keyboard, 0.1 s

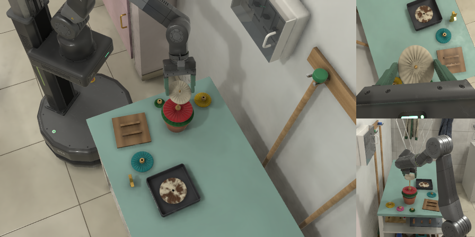R 70 1204 801, 7 89 -45, -99 0 -17, 83. Base. Camera 1454, 5 87 49, 100 -5 0

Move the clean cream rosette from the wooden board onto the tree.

> f18 x1
